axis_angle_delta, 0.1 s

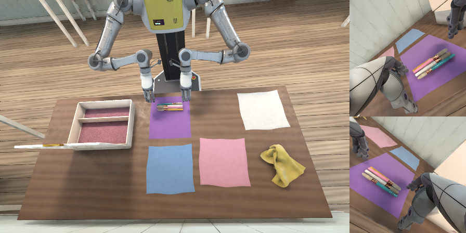R 519 -110 88, 0 0 -100, 100 0 0, 94, tips 10 -3 134, 24 106 137, 6 109 135, -11 108 131. L 521 93 76, 0 0 -100, -100 0 0, 92, tips 10 2 134, 24 -106 135, 7 -105 135, -11 -106 131. Base. Camera 1143 103 999, -44 -7 -89, 1 100 -9

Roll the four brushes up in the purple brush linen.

right position: -0.1 0.0 -0.4; gripper: 8.8; thumb: 0.1 0.3 -0.1; index: 0.0 -0.3 -0.1; middle: 0.0 -0.7 0.0; ring: 0.0 -0.5 0.0
left position: -0.1 0.1 -0.4; gripper: 8.5; thumb: 0.0 -0.4 0.1; index: 0.0 0.4 0.0; middle: 0.0 0.4 0.0; ring: 0.0 0.5 0.0
base: 0.0 0.0 0.0
